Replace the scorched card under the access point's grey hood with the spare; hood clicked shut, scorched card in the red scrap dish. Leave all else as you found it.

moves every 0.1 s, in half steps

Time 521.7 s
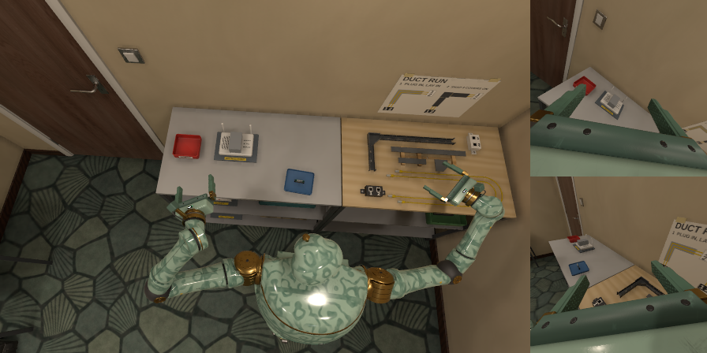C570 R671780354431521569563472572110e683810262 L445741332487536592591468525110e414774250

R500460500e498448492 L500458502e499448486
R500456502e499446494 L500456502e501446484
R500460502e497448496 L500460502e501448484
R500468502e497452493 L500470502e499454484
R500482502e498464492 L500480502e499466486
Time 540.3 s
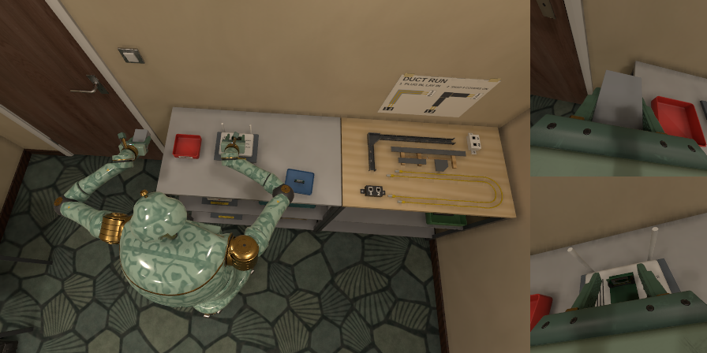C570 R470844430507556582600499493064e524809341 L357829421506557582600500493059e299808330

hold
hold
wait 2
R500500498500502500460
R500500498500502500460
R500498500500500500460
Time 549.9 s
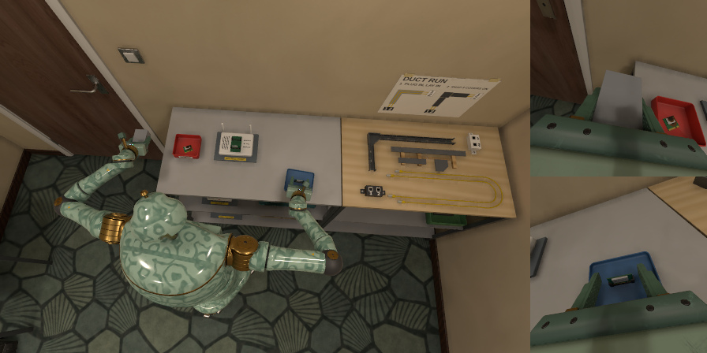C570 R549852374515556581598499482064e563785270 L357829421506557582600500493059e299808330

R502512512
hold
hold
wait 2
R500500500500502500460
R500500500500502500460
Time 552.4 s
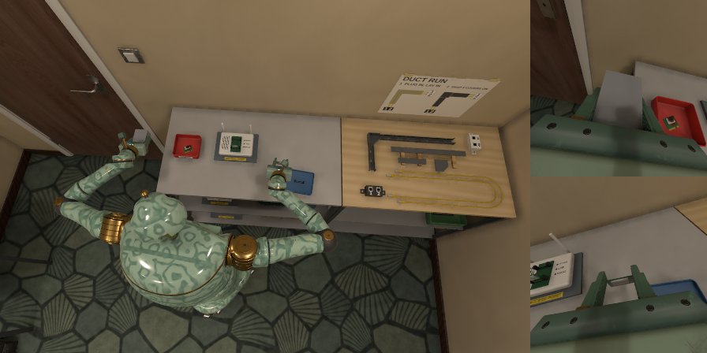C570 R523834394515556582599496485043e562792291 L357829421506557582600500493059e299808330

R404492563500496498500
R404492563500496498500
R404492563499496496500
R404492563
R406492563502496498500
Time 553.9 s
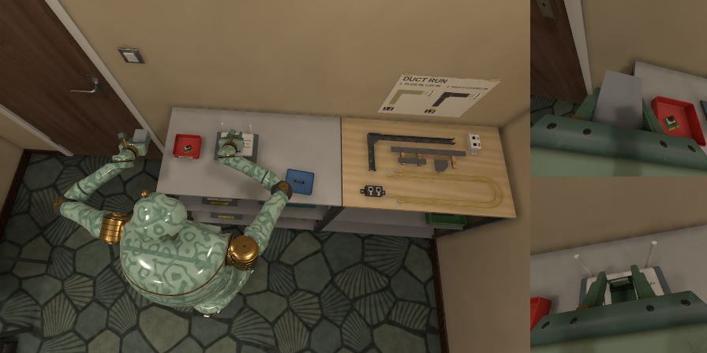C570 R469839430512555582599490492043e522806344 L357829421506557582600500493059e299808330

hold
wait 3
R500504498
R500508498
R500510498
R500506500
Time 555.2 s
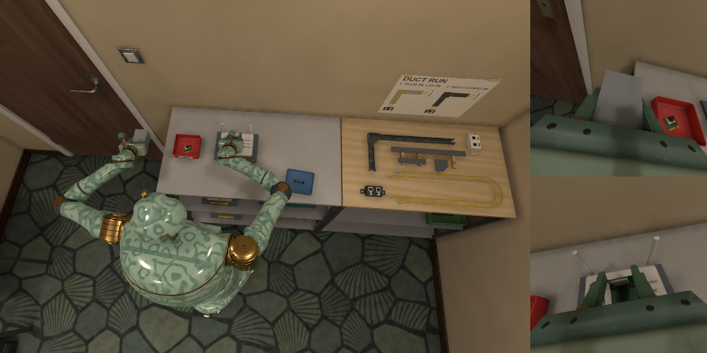C570 R469841430512556582599491492043e521807343 L357829421506557582600500493059e299808330

R502504498500500510500
R504506499500500512500
R504506499502500510500
R502502498501500506500
R502500498
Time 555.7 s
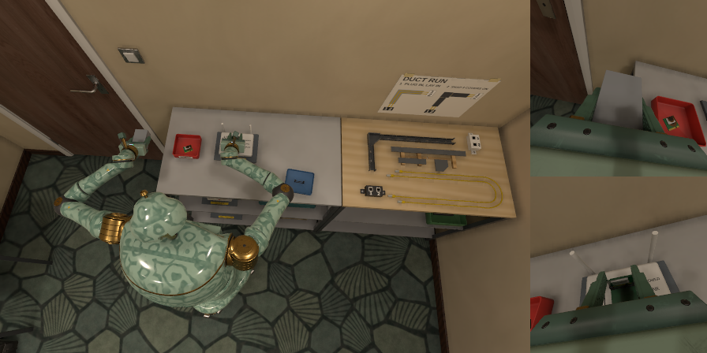C570 R469842430507556583600499492043e523808342 L357829421506557582600500493059e299808330

hold
hold
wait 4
R502504498
R502510498
R500512498
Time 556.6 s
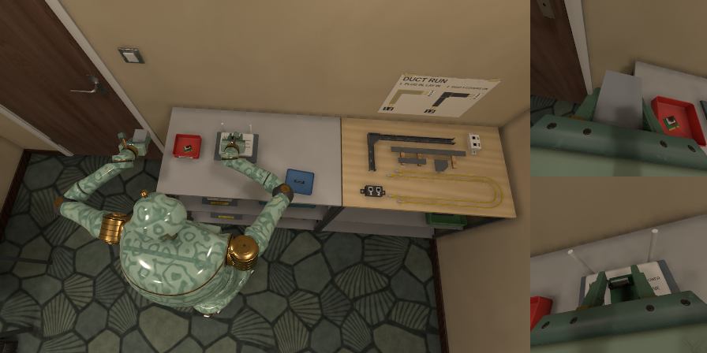C570 R469843430507556583600499492043e524808341 L357829421506557582600500493059e299808330

R500510498
R500506498
R502506498
hold
hold
R502506498498500500521
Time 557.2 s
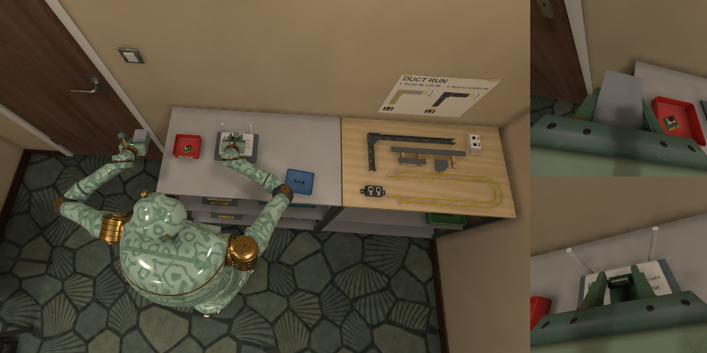C570 R469844430507555583600499492043e523809341 L357829421506557582600500493059e299808330

hold
hold
hold
hold
hold
R499488494
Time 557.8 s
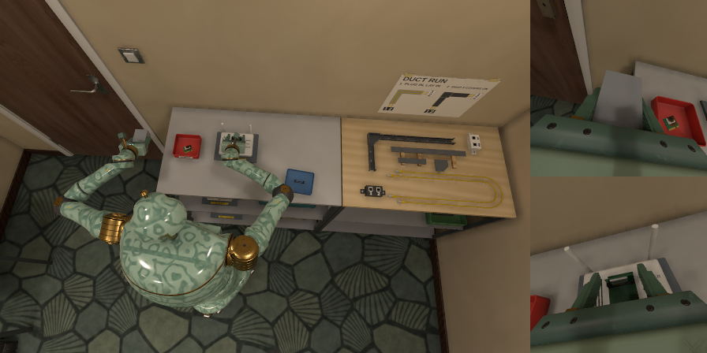C570 R470845430507556583600499492064e523809341 L357829421506557582600500493059e299808330

R499466486
R515452475 L514498499
R540452464 L541498500
R566462453498500498500 L572498502e555570542
R583470447 L595498504502500500500e580582556
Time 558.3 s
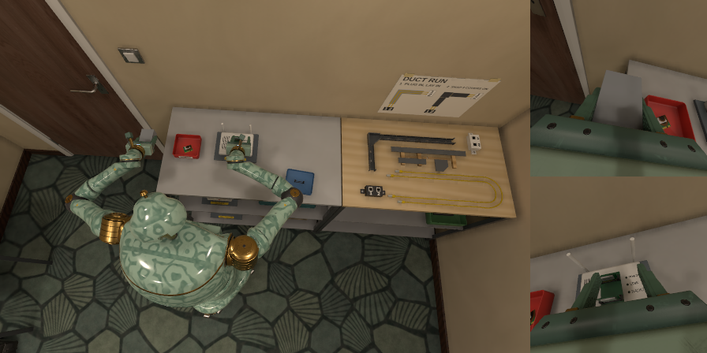C570 R479835421507556582600499492064e533805336 L367829421506557582600500493059e305816335

R589478446498500500500 L607498504e595576561
R593480445498500500500 L613496503502500500500e604564561
R595480445 L613496503e609552558
R593482445498500500500 L611498503502500500500e610542550
R594482447 L613498505
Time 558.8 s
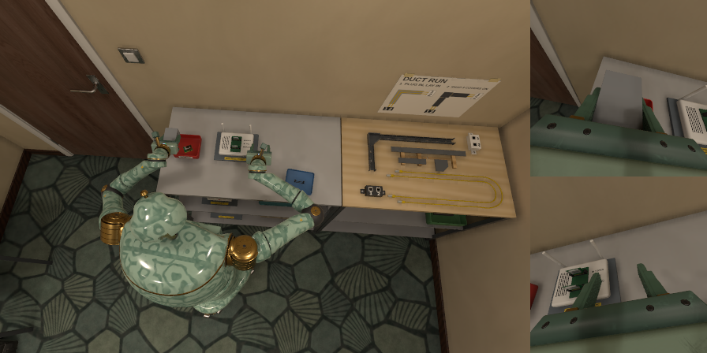C570 R500830409507557582600499492064e552798317 L392829423506556582600500493059e331832350

R592482448498500500500 L613498505
R580482452 L611498503
R564486461498500498500 L609498503502502500500
R540490476 L609498503
R518496490 L611500503
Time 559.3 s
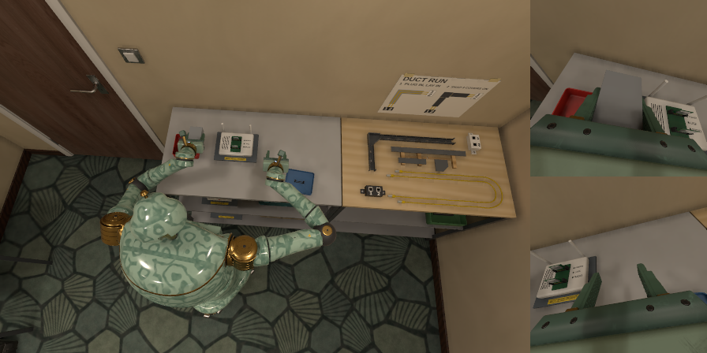C570 R519826398507559581600498492064e561791297 L424829424506555583600500493059e359834358

L611500503502500500500
L611498503
L611498503
L609498503502502498500
L605504504
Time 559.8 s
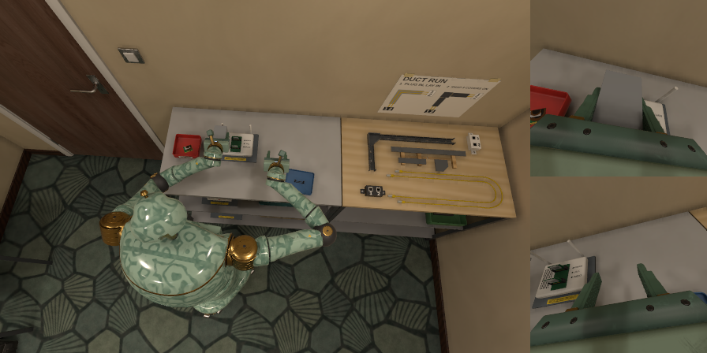C570 R520827398507559580600498492064e561791297 L453829426506554584600500493059e384828361

L601510505
L580522505
L548536507
L516538507500502500500
R498498498 L501522504
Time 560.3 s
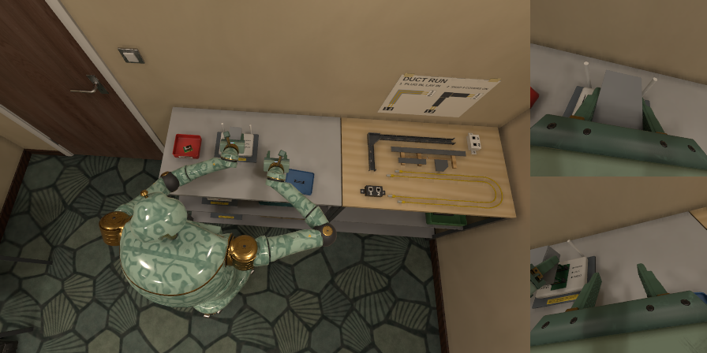C570 R520827398507559580600498492064e561791297 L468836428506554584600500492059e398822360

hold
hold
L498500500
L498508500
L498520500500500498500
L498532500497500496500
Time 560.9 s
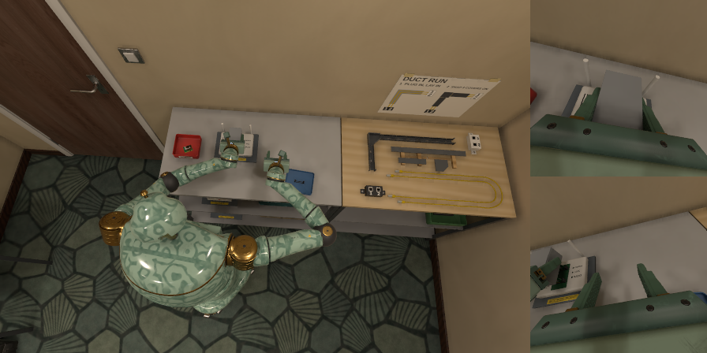C570 R520827398507559581600499492064e561791297 L468838428507554584600500492059e397823360

L498536500497500494500
L498534500497500494500
L498530500497500494500
L498526500497500494500
L500518500
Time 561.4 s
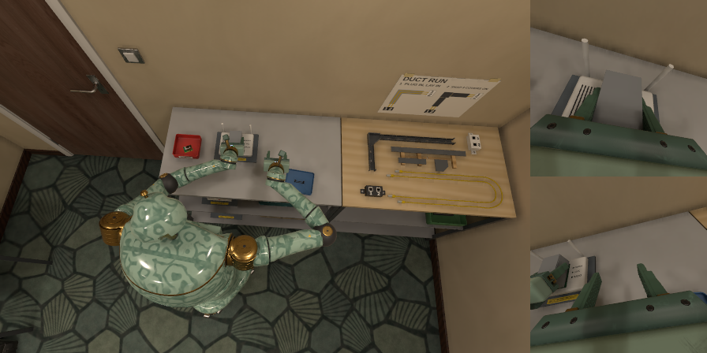C570 R520827398507559581600499492064e561791297 L467846428509556582600495492059e395825359

L502508498
L505502495
L505502495500500502500
L503502495503500506500
L504504497505500507500
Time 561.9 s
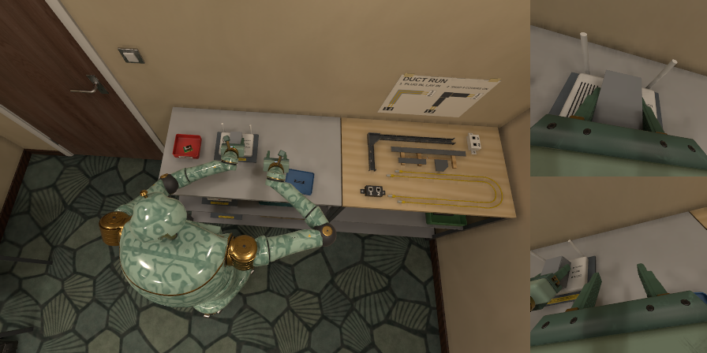C570 R519826398507559581600498492064e561791297 L468848428508556583600497493059e396825359

L502506500505500505500
L500508500
hold
hold
L500512502
L501518504
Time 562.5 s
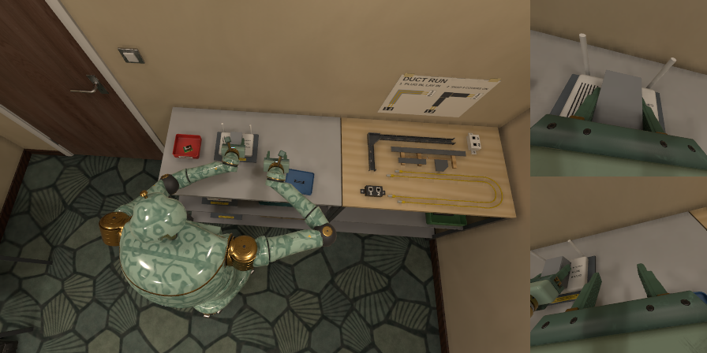C570 R519826397507559581600498492064e561791297 L468848428507553584600500493059e396825359

L501522506
L502526508
hold
hold
hold
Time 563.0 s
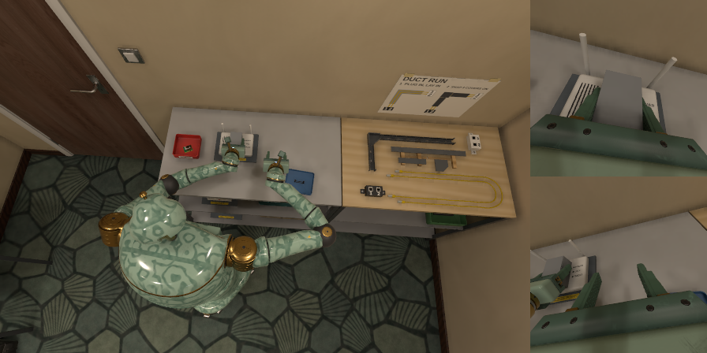C570 R519826397507559581600498492064e561791297 L468848428506553584600500493059e397825359

L501518504
L500508502
L500502500
L500496498
hold
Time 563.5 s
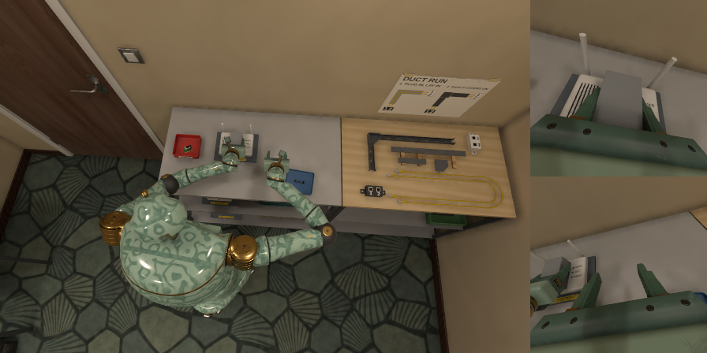C570 R520827398507559580600499492064e561791297 L468848428506554584600500493059e396826359

hold
hold
hold
L502498498500500500527
L502500498
L500502498
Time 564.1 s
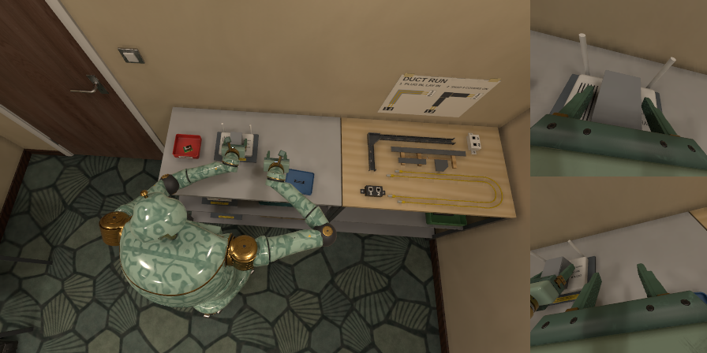C570 R520826398507559581600498492064e561791297 L468848428506553584600500493086e396826359

L498500498498500500500
L498480492
L498458480
L497442462
L494436446498500500500
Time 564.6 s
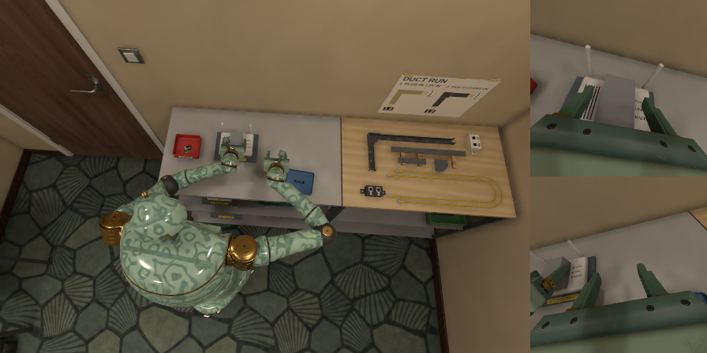C570 R520826398507559581600499492064e561791297 L467839422507554584600500492086e396826358

L493438432496500501500
L492444426496498501500
L494454436496498501500
L495466452
L497482474498498500500
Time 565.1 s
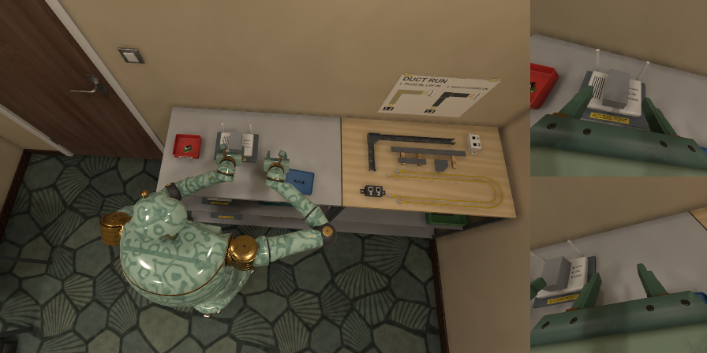C570 R520826398507559581600499492064e561791297 L466828408507557582600500492086e400832351

hold
hold
hold
hold
hold
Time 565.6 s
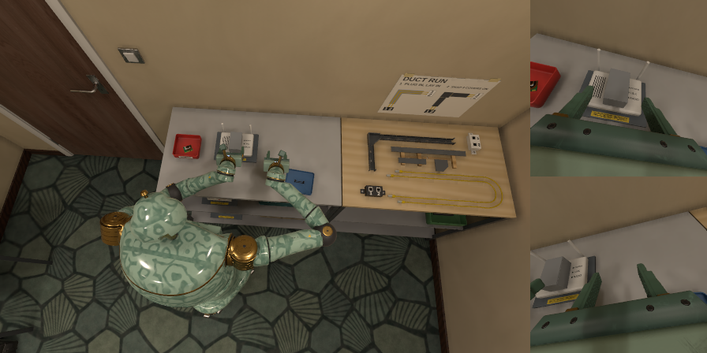C570 R520826398507559581600499492064e561791297 L466827407506557582600500493086e401832350

hold
hold
hold
hold
hold
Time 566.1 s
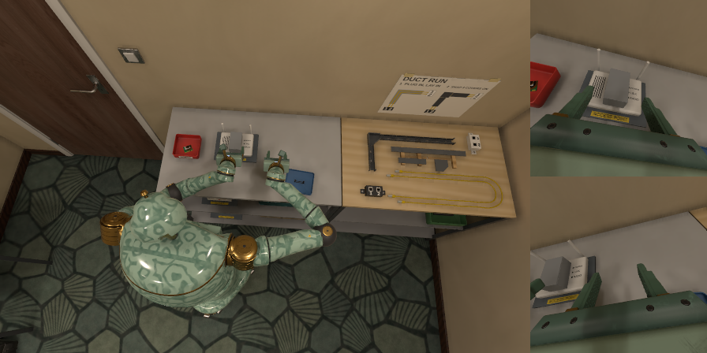C570 R520826398507559581600499492064e561791297 L466828407506557582600500493086e401832350

done
